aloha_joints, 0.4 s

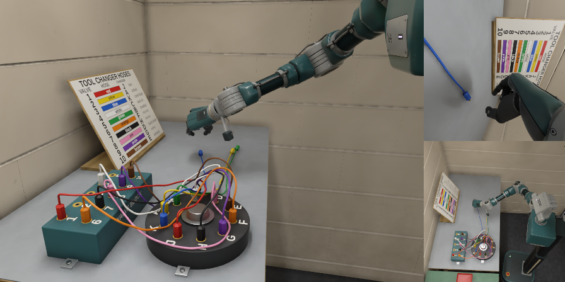R joints 41 55 -71 92 -2 -56 28, 593 -366 91, 26 -72 -64, 92 38 -6, 18, tips 15 24 125, 15 70 126, 6 44 74, -10 40 66, -22 39 59. Torso joints 869. Base. Camera 223 578 404, 31 -90 -32, -95 -32 1
[0.723, 0.969, -1.244, 1.608, -0.030, -0.976, 0.489, 0.19, 0.015, 0.024, 0.125, 0.015, 0.070, 0.126, 0.006, 0.044, 0.074, -0.010, 0.040, 0.066, -0.022, 0.039, 0.059, 0.869, 0.000, 0.000, 0.000]

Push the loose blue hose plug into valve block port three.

[0.663, 0.920, -1.255, 1.507, -0.183, -0.937, 0.553, 0.19, 0.016, 0.024, 0.125, 0.015, 0.070, 0.126, 0.006, 0.044, 0.075, -0.010, 0.041, 0.066, -0.022, 0.039, 0.059, 0.869, 0.000, 0.000, 0.000]
